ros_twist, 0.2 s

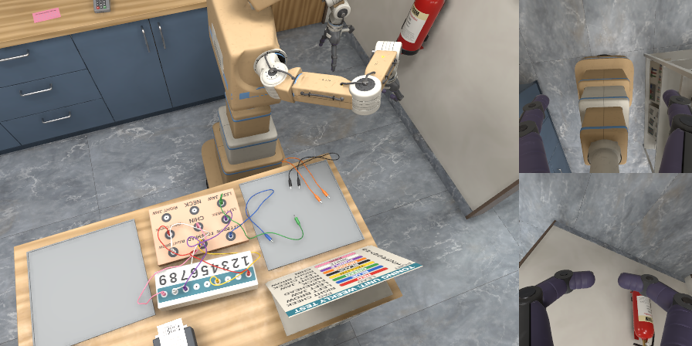R 501 -292 200, 40 11 -91, -46 88 -9, 23, tips 0 -19 130, 0 20 130. L 347 -19 188, 0 0 -100, 0 -100 0, 126, tips 0 75 146, 0 -74 147. Base. Camera -286 -1076 1310, 16 45 -88, 96 -27 3

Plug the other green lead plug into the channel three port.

right_twist: {linear: {x: -0.182, y: -0.155, z: -0.028}, angular: {x: 0.54, y: -0.72, z: -0.60}}
right_gripper: {position: 0.014}
right_thumb: {thumb_x: 0.000, thumb_y: 0.009, thumb_z: -0.009}
right_index: {index_x: 0.000, index_y: -0.043, index_z: -0.018}
left_twist: {linear: {x: 0.000, y: 0.000, z: 0.000}, angular: {x: 0.00, y: 0.00, z: 0.00}}
left_gripper: {position: 0.126}
left_thumb: {thumb_x: 0.000, thumb_y: 0.000, thumb_z: 0.000}
left_index: {index_x: 0.000, index_y: 0.000, index_z: 0.000}
cmd_vel: {linear: {x: 0.000, y: 0.000}, angular: {z: 0.00}}
